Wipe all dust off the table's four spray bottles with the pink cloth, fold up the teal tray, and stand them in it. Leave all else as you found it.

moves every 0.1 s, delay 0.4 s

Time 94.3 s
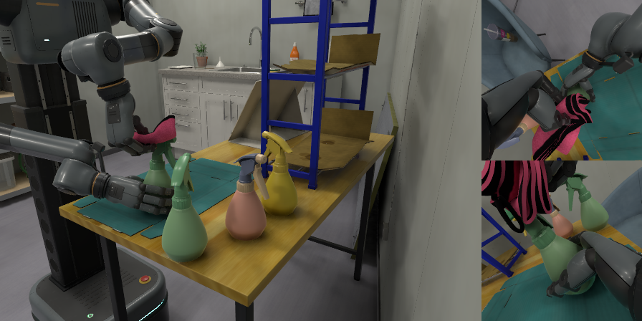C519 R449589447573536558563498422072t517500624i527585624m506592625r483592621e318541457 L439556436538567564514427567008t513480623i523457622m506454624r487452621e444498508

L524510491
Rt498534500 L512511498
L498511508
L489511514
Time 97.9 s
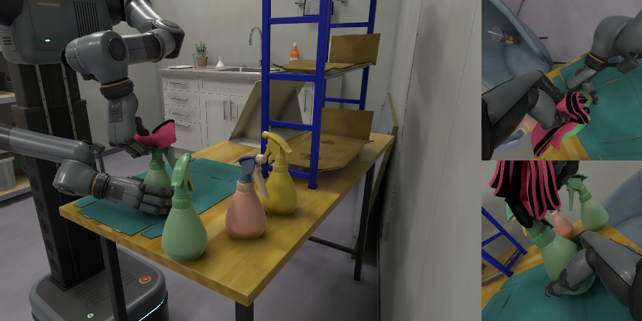C519 R449589447573536558563497423074t519498624i527586624m506592625r483591621e317541456 L440555434536570562517430569007t513477624i523454623m506452624r487451622e444498507

R500501501t498491496i502517499m500512499r499509500 L513475525470499519500
Rt497483491i502522495m500519496r499516498 L515479526471499518500
Ri502522493m500513497r499512497 L514485526474500516500
Rt499494497m500505498 L514490527477501514500r500501499
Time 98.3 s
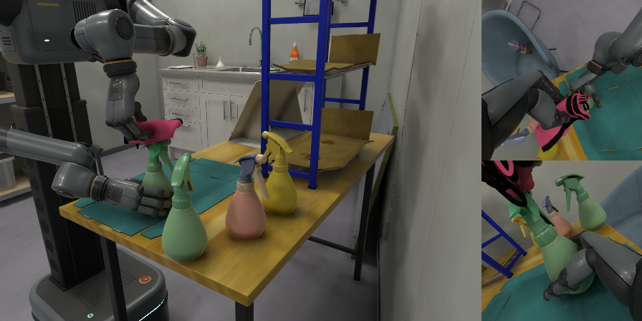C519 R448590446574534558563497422085t520492624i528590624m506596625r483594621e316540453 L439547435529583548523445580007t513476623i523454623m506452624r487452622e454499518

R499499500t500502501i500500499 L515496529480500512500
Rt500504502i499493503r500501500 L517501531483500511500
R497499498i500495502m500499500 L519506531488499512500
R493498495i500501499 L522509531492496514500
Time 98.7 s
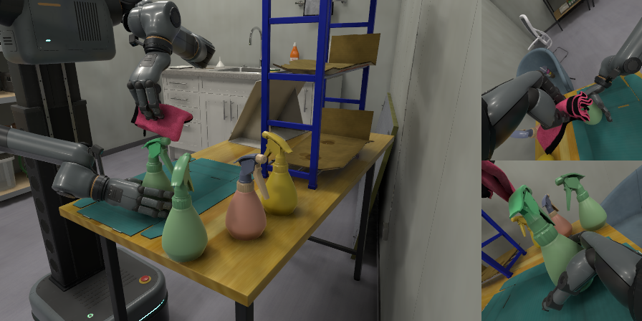C519 R448590446574534558563498422096t517478617i530613620m506613622r482610619e316540453 L444538445505600508531491595007t513475623i524453624m506451625r487451622e462510549

R488496490i501505497 L525510530497493516500
R483494486i501505497 L527511529503490518500
R479491484 L528512527508487521500
R477486482i500504498 L529513525512485523500
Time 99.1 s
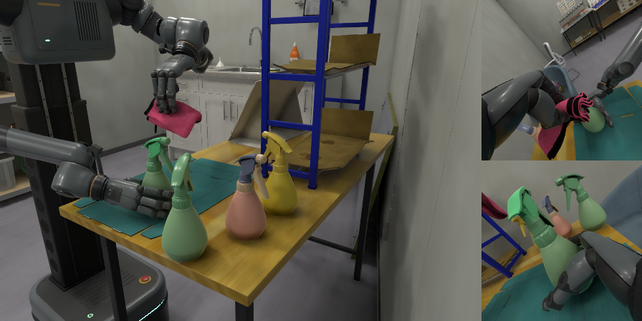C519 R448590446574534558563498422096t517481618i529609622m506613622r481612618e316540452 L451538457488598483530520593007t513474623i524452624m506450626r487452621e458515573

R479480483 L529512524513485523500
R483478486 L528512523513486522500
R491486493 L522509518511489518500
L515506513508492512500
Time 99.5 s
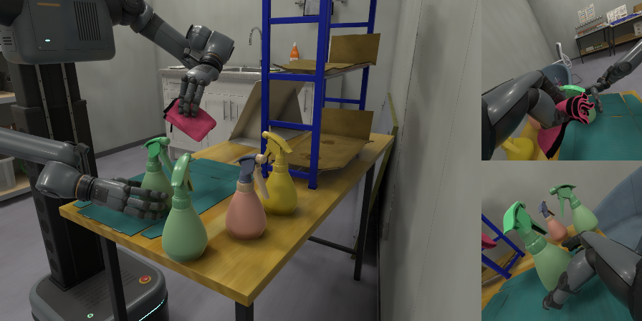C519 R441587441574534558563498422096t517482619i529610622m506612622r481612618e309535446 L461542469465592482510523597007t512474623i524452624m506450626r487452621e454515585

L508503507504496506500
Ri500503498
hold
hold
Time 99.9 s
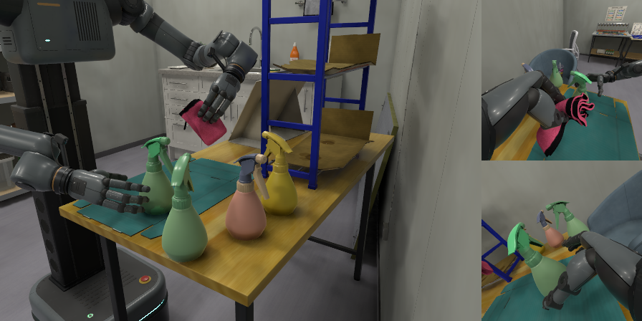C519 R433580435574534558563498422096t517482619i530611622m506612622r481612618e301530443 L473547480439578488484503599006t511474623i524452624m506450626r487451621e455513587

hold
hold
hold
hold
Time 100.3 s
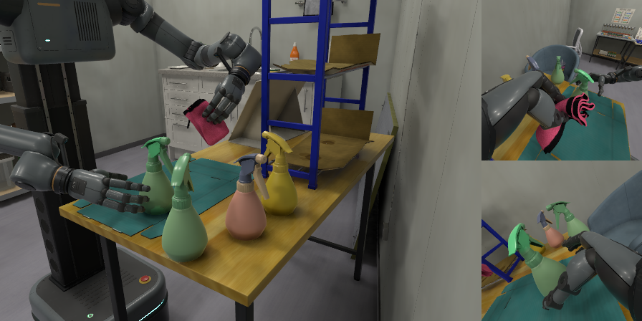C519 R433580435574534558563498422096t517482619i529610622m506612622r481612618e302530442 L474547481436576488482500598006t511474623i524452624m506450626r487451621e455513587

L500500500
L500500500500499500500
hold
hold
hold
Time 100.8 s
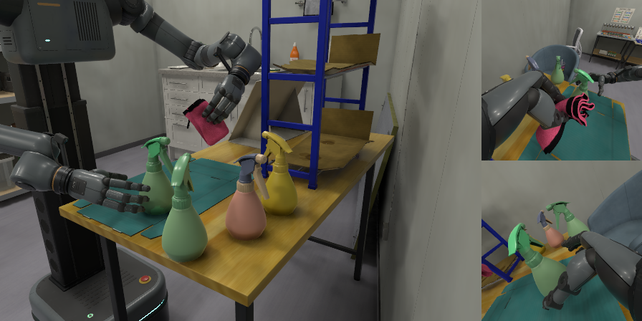C519 R434580435574534558563498422096t517482619i529610622m506612622r481612618e302530442 L474547481436576488482500598006t511474623i524452624m506450626r487451621e455513587

R503505503 L497502496493501498500
R507511506 L493504491485501495500
R512514510 L488505485475501492500
R514516512 L485506481468502490500
R516514513 L484508480466503490500
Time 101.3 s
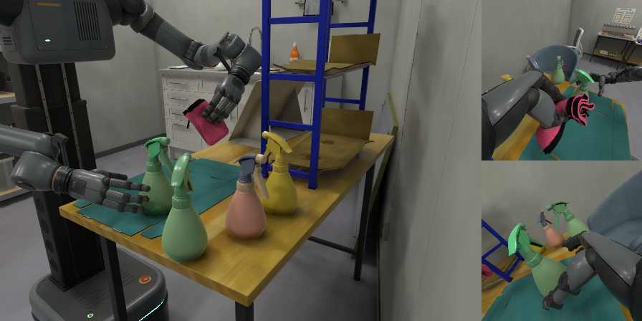C519 R434580435574534558563498422096t517482619i529610622m506612622r481612618e302530442 L474547480437576487482502598006t511474623i524452624m506450626r487451621e454514587

R517512514 L484509479465502490500
R518508514 L484510478464502490500
R517506513 L484510478466502490500
R513504510 L487508482472502491500
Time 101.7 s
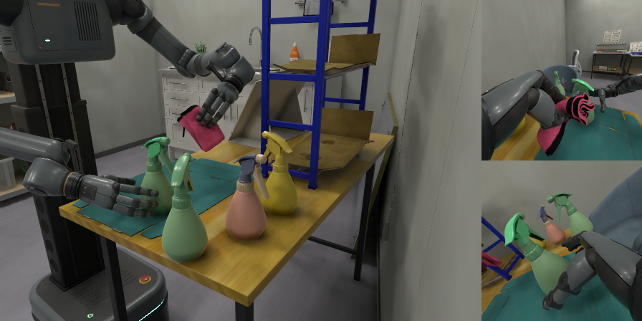C519 R439586439574534558563498422096t517482619i529610622m506612622r481612618e309534444 L469549473446573459487541590006t512474623i524452624m506449626r487451621e442526586

R509502507 L491505487480502493500
R504501504 L495503493489501497500
L498501498
hold
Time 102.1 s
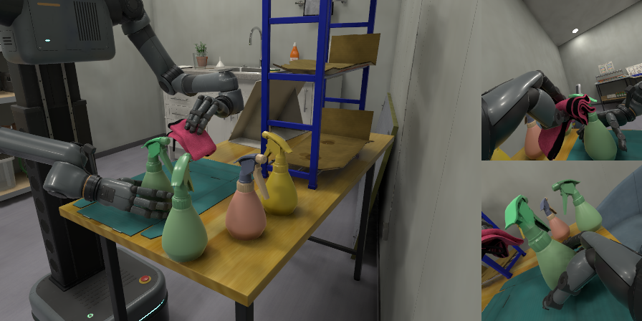C519 R446589445574534559563498422096t517482619i529610622m506612622r481612618e314538450 L463552464453555431497577563006t513473623i524452624m506449626r487451621e431536577

R500500500i501505497
Ri501505496
Rt500503503i500496502m500495503r501494503
Rt500509504m500489502r501489503
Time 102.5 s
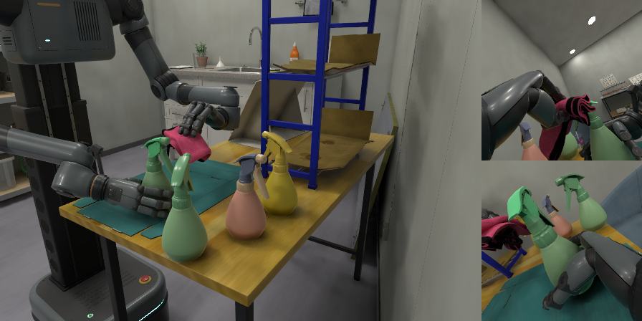C519 R448590446574534558563498422096t517482619i529610622m506612622r481612618e316540453 L461553460455543422503588547006t513473623i524451624m506449626r487451621e427539570

Rt500511504i500497501m500487502r501488502
Rt500505502m500489501r501489500
Rt499484492m500488500r501488500
Ri500501499m500488500r501488500
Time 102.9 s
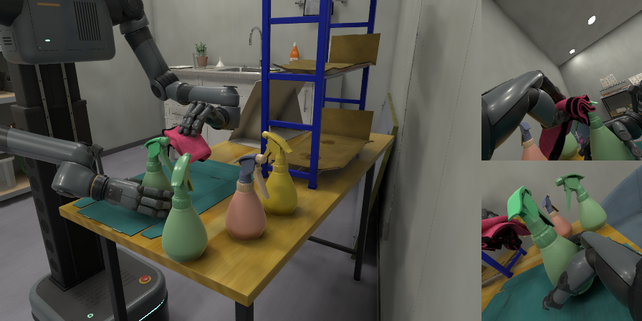C519 R448590446574534558563498422096t517483620i530611621m506610623r482609620e316540453 L461553460455544422503588548006t513473623i524451624m506449626r487451621e427539570

Rt500490495i500500499m500498500r501493500
Rt501527509i500493502m500502500r500505500
Rt501544512i499486504m500501500
Rt502552509i499480504m500494500
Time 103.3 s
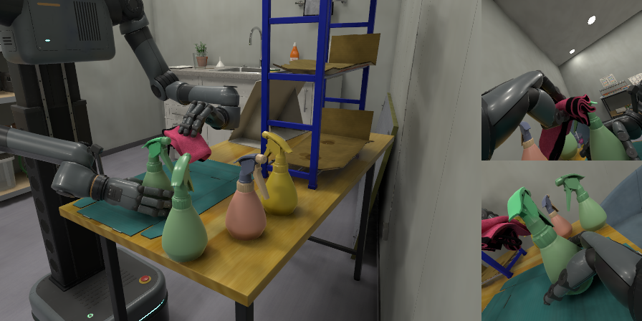C519 R448590446574534558563498422096t517485621i529608623m506596625r483595621e316540453 L461553460455544422503588548006t513473623i524451624m506449626r487451621e427539570

Rt501541504i499478504m500489499r500499500
Rt500531502i498476504m500486499r500495500
Ri499480503m500485499r500496500
Rt500529501i499481503r500502500
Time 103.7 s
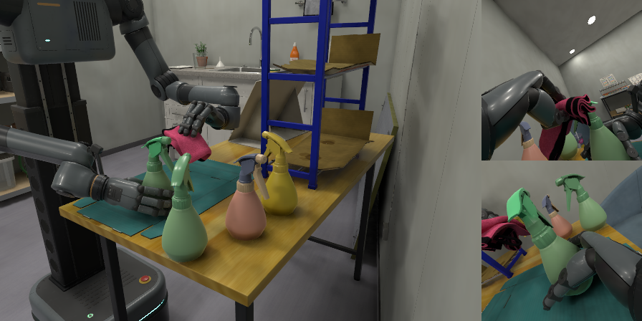C519 R448590447574534558563498422092t517491623i529604624m506596625r483595621e316540453 L461553460455544422503588548006t513473623i524451624m506449626r487451621e427539570

hold
Rt500528501i499483502m500485499 L500500499
R500502500i499483503m500486500r500498500 L494505490
R500503500 L487512479
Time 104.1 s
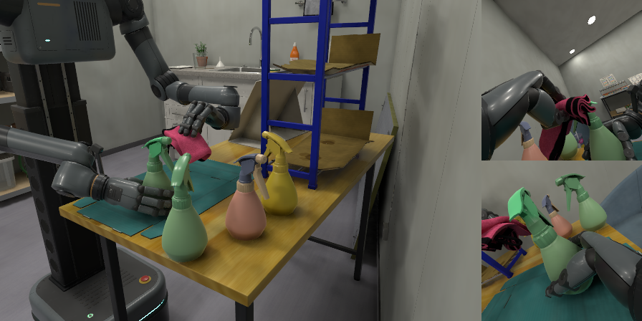C519 R448590447574534558563498422082t518498625i528597626m506596624r483593621e316540454 L461553460455544422503588548006t513473623i524451624m506449626r487451621e427539570

R499503500 L485514474499500499500
Rt499528502i499483503m500488499r500502500 L487513476
L488511481500500500500
Ri500483503m500489499 L491508486
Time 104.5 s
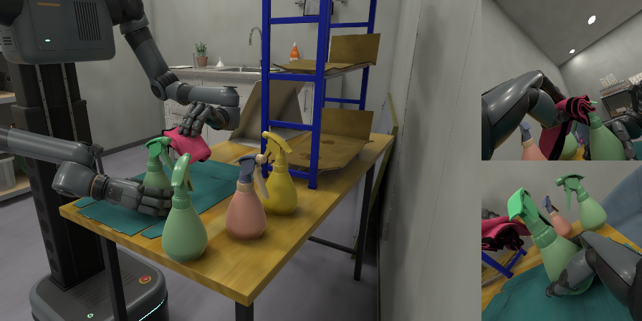C519 R448590446574534558563498422081t518498624i528597626m506595625r483595621e316540453 L460554459455544422503588548006t513473623i524451624m506449626r487451621e427539569

Ri500483503r500498500 L495505492
hold
Ri500483503m500490499
Ri500483503r500502500
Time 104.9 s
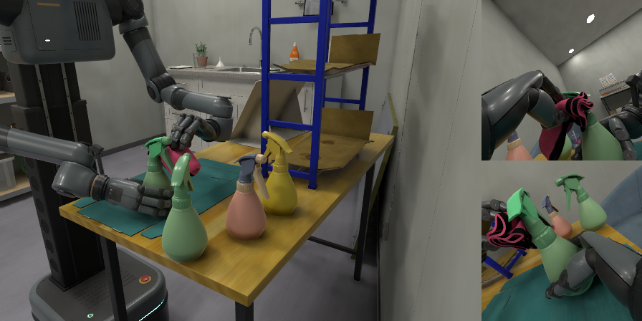C519 R448590446574534558562498422085t517496624i529601625m506594625r483595621e317540453 L454559448455543422503588547006t513473623i524451624m506449626r487451621e425540561

Rt499530502i500483503 L500500498
Ri500483503 L505504495
Ri500483503r500498500 L511509492
Ri500483503r500496500 L513515491
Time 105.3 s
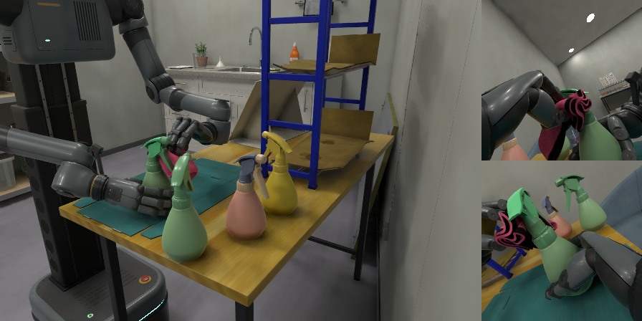C519 R448590446574534558562498422086t517495624i529601625m506594625r483593621e316540453 L453561447455543422503588547006t513473623i524451624m506449626r487451621e425540560

Ri500483503r500498500 L511519492
Ri500483503r500503500 L501506497
Ri500483503 L493488503
Ri500483503 L495492502
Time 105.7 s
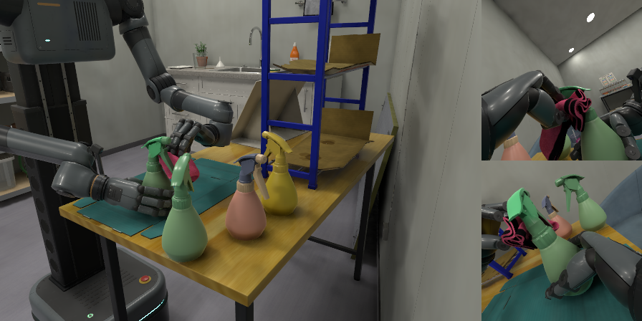C519 R448590446574534558562498422085t517496624i529601625m506593625r483594621e317540453 L456563445455543422503588547006t513473623i524451624m506449626r487451621e428539555

Ri500483503r500496500 L503509497
R500504501t499529502i500483503r500495500 L500505498
Ri500483503r500497500 L489488505
Ri500483503r500503500 L477485512
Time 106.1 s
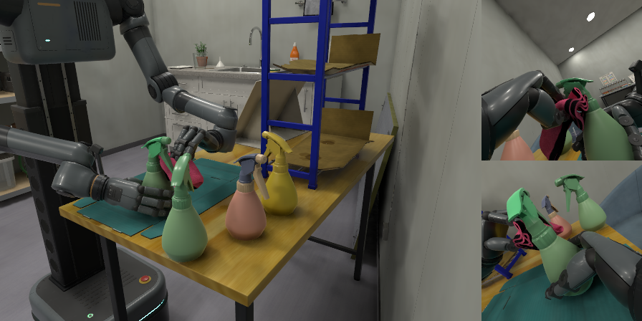C519 R448590446574534558562498422085t517496624i529601625m506593625r483596621e316540453 L457564445455544422503588547006t513473623i524451624m506449626r487451621e427539555

Rt498530502i500484503 L472495514
Ri500484503m500490500 L473500514
Ri500484503r500499500 L476500512
Ri500484503r500497500 L489500503
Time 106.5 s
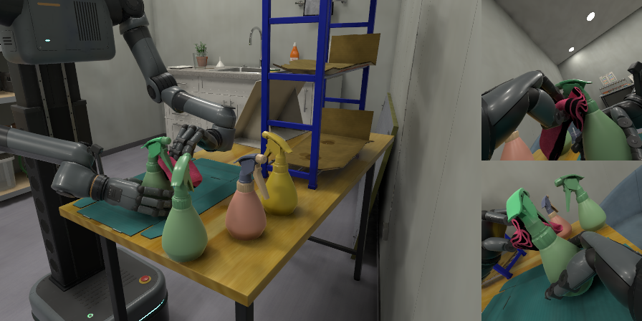C519 R448590446574534558562498422085t517495624i529601625m506593625r483592621e316540454 L455563446455544422503588547006t513473623i524451624m506449626r487451621e424540559

Ri500484503 L506500493
Rt501530503i500484503r500502500 L518500487
Ri500484503 L521498485
Ri500485502 L507498493
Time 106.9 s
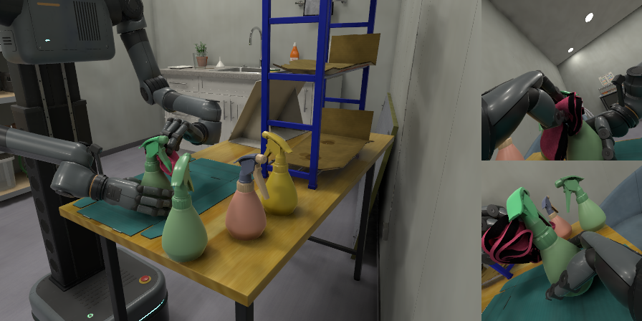C519 R448589446574534558562497422085t516495623i528600625m506593625r483594621e316540452 L445562452456544422503588547006t513473623i524451624m506449626r487452621e417542565

Ri500485502m500491499r500498500 L490497504
Rt499531503i500485503r500496500 L479497511
Ri500484503r500497500 L477496512
Ri500485503r500503500 L491496503
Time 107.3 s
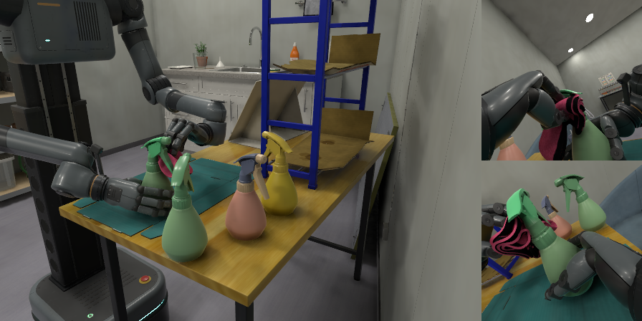C519 R448590446574534558562498422086t517494624i528600626m506593626r483595621e316540453 L452562447455544422503588547006t513473623i524451624m506449626r487452621e422541560

Ri500482503 L508496493
Ri500482503m500488499 L520496486
Ri500482503r500496500 L521496486
Rt498529502i500484503 L507496494
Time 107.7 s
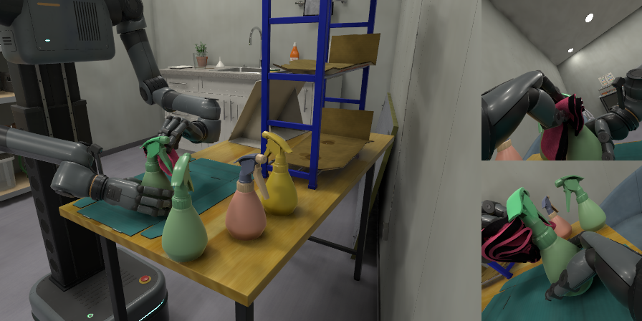C519 R448590446574534558562497422086t516494624i528599626m506593625r483592621e316540453 L445561451456544422503588547006t513473623i524451624m506449626r487452621e417543565

R500504502500499500500i500483502 L490495504
Ri500483502r500503500 L480495510
Ri500482503 L478496511
Ri501488502m500487500 L491496503
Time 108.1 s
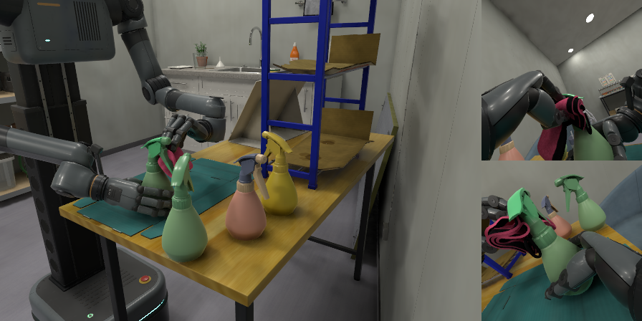C519 R448590446574534558562498422084t517495624i528598626m506594625r483593621e316540454 L451559447455544422503588547006t513473623i524451624m506449626r487452621e422541561

Ri501486502r500499500 L508496494
Ri500483503r500496500 L513496491
Ri501485502r500497500
Rt497527502i501485502r500502500
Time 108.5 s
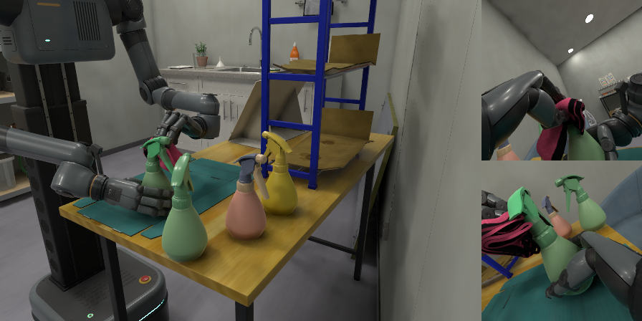C519 R448590446574534558563497422082t517497624i528596626m506595625r483594621e316540453 L445557451455544422503588548006t513473623i524451624m506449626r487452621e416543566

Ri501484503m499489499
R500504503i501484503
Ri501484503r500498500
Ri501484503r500496500
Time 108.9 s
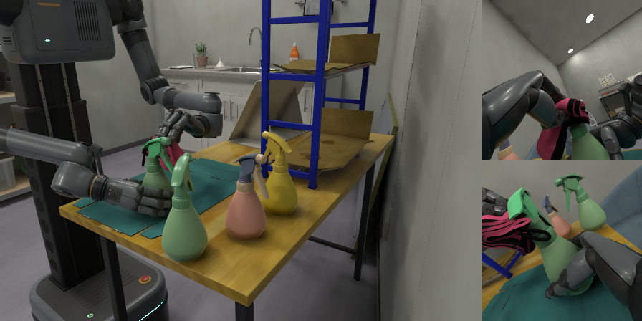C519 R448590446574534558562498422085t517496624i529601625m506593626r483592621e316540453 L448556449455544422503588547006t513473623i524451624m506449626r487452621e419542564

Ri501484503r500497500
Ri501484503r500503500
Ri501484503
R500500499500500500500i501484503
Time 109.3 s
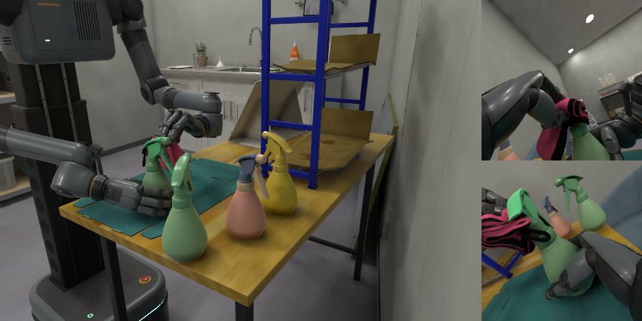C519 R448590446574534558563498422086t517495624i529601625m506593626r483594621e316540453 L448556449455544422503588547006t513473623i524451624m506449626r487452621e419542564

Rt498528502i501484503r500496500
R501501500i501483503
Ri501483503m499490499r500497500
Ri501484503m499490500r500504500
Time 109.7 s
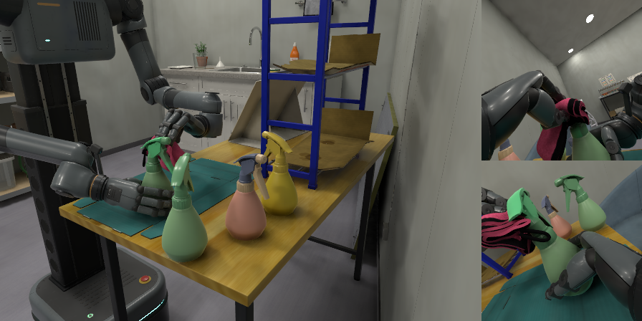C519 R448590446574534558563498422086t517495624i529601625m506593626r483595621e316540453 L448556449455544422503588547006t513473623i524451624m506449626r487452621e419542564

Rt500529503i501485503m499491500
R500500500500500500500i501484503m499491500
Ri501483503m499490500r500495500
Rt501529503i501484503m499490500r500495500
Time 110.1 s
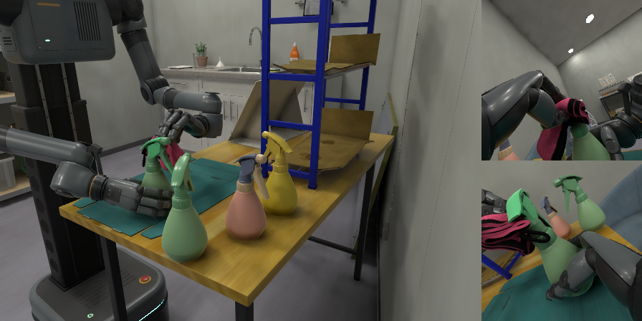C519 R448590445574534558562499422085t515495623i528600625m506593625r483592621e316540453 L448556449455544422503588547006t513473623i524451624m506449626r487452621e419542564

Ri501485503m499490499r500497500
R500500500500500500500i501483503m499490499r500504500
Ri501483503m499490499
Rt502529503i501483503m499490499
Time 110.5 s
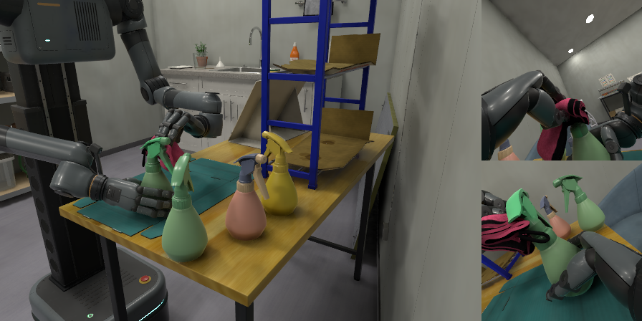C519 R448590445574534558562499422086t515494623i528599626m506593626r483593621e316540454 L448556449455544422503588547006t513473623i524451624m506449626r487452621e419542564

Ri501484502m499490499r500496500
Rt502522503i501488502m499493499r500496500 L501499501
Rt500507502i500495501m500498500r500499500 L505495508
Rt500499500i500499500m500501500r500504500 L509491518501501500500
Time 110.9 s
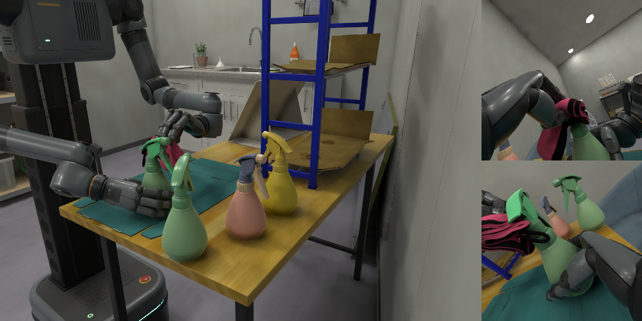C519 R448590445574534558562499422085t515494623i528599626m506593626r483594621e316540454 L448556449455544422503588547006t513473623i524451624m506449626r487452621e419542564

R500502503i500501500m500501500r500505500 L511491528508503499500
R500504506499499500500t500502501m500502500r500504500 L509494533516505499500
Rt500502501i500501500m500503501r500504500 L506499534526508500500
R500503503t500498500i501505498m500508500r499507500 L506503533534508501500
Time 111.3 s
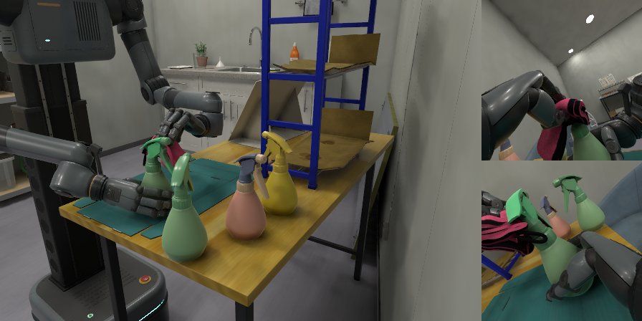C519 R448590445574534558562499422090t515490623i528600625m506593626r483592621e316540454 L449555451455544422503588547006t513473623i524451624m506449626r487452621e419542566

R500502502500500500500t500491496i501508495m500516496r499514497 L515499528537503504500
Rt501491495i501512492r499512497 L525493523536496508500
Rt501493495i501511493r499508497 L536486519535489511500
Rt502496497i500504499 L542482515533485513500
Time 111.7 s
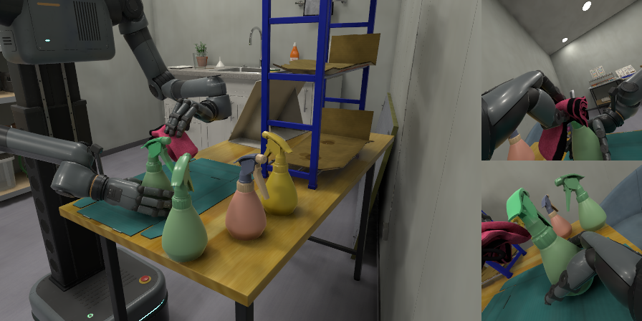C519 R448590446573534559563498422094t516489622i529603625m506596626r483597621e316540453 L452554464450560438508575566006t513474623i524452624m506450626r487452621e426538577

R500499499t501497497i500498502 L538483511527486511500
Rt501496498i499495504 L527488508519490507500
R497498497t500496498 L513494504510495504500
R493498495t499496498i500498501 L504498502504498501500
